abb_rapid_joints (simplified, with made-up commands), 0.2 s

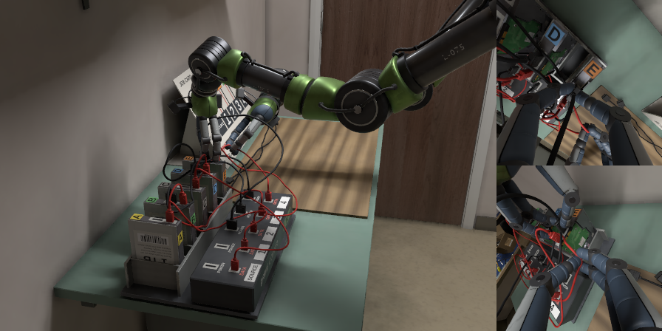R joints 1 25 68 81 -91 48, 681 -23 168, 45 69 -57, 54 -72 -44, 0, tips 0 -4 146, 12 4 147, -12 3 147. L joints -13 44 59 21 -76 138, 732 42 178, -2 10 -99, 58 -81 -10, 12, tips 0 1 141, 12 -15 143, -12 -43 147. Torso joints 719. Base. Camera 318 1143 690, 24 -87 -43, -96 -26 -2
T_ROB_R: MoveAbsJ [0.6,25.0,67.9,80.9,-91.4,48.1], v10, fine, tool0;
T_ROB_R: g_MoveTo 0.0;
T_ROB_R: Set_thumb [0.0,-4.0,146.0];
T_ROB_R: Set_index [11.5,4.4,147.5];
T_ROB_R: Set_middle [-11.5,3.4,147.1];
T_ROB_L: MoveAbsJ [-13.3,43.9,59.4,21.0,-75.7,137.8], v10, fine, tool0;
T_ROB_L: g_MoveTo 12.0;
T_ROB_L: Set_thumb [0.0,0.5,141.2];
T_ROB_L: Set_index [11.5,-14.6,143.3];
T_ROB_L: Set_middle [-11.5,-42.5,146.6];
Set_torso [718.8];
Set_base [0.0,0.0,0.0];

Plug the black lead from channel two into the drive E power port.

T_ROB_R: MoveAbsJ [0.6,25.1,67.7,80.9,-91.4,48.1], v10, fine, tool0;
T_ROB_R: Set_thumb [0.0,9.2,139.8];
T_ROB_R: Set_index [11.5,-7.6,142.1];
T_ROB_R: Set_middle [-11.5,-7.3,142.5];
T_ROB_L: MoveAbsJ [-13.5,41.2,62.1,20.7,-73.7,137.2], v60, fine, tool0;
T_ROB_L: g_MoveTo 0.0;
T_ROB_L: Set_thumb [0.0,-7.7,136.9];
T_ROB_L: Set_index [11.5,-0.4,137.9];
T_ROB_L: Set_middle [-11.5,-42.7,146.6];
Set_base [0.0,-0.2,0.0];
